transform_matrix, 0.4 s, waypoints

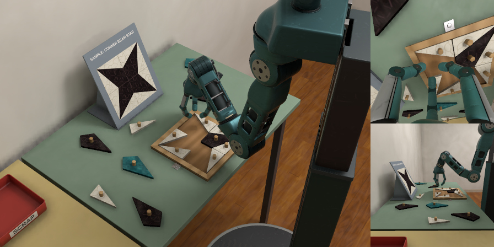R 347 -195 68, 2 7 -100, -36 93 6, 31, tips 0 -24 153, 21 12 153, -20 12 152. Base. Camera -24 1076 1290, 22 -68 -69, -95 -30 0
matrix: -0.931 -0.365 0.016 0.347 -0.363 0.929 0.071 -0.195 -0.040 0.060 -0.997 0.068; gripper: 0.031; thumb: 0.000 -0.024 0.153; index: 0.021 0.012 0.153; middle: -0.020 0.012 0.152
base: 0.000 0.000 0.000

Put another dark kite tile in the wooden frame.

matrix: -0.976 -0.219 -0.003 0.326 -0.219 0.976 0.000 -0.342 0.003 0.000 -1.000 0.056; thumb: 0.000 -0.025 0.152; middle: -0.020 0.012 0.153
